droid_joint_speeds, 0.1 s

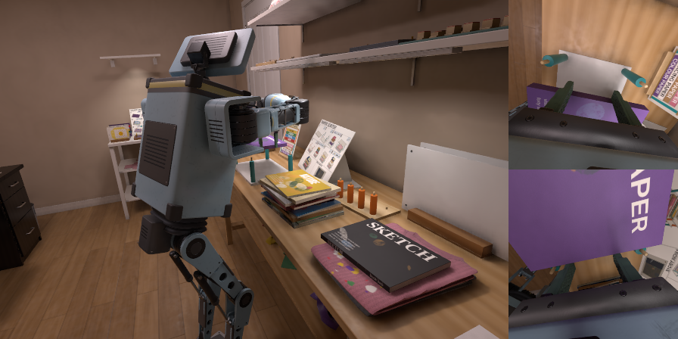R joints 109 -3 -89 71 90 -94 9, 477 76 182, -3 -5 -100, 91 -41 0, 70. L joints 109 42 -88 69 86 -93 -87, 599 350 184, 1 5 -100, 91 -41 -1, 71. Torso joints 465. Base. Camera -534 -956 535, 62 72 -31, 74 -67 -7

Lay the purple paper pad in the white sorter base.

[-0.18, 0.01, -0.10, 0.02, -0.15, 0.12, 0.02, 0.36, -0.19, 0.01, 0.00, 0.00, -0.06, 0.18, -0.01, 0.36, 0.000, 0.000, 0.000, 0.00]
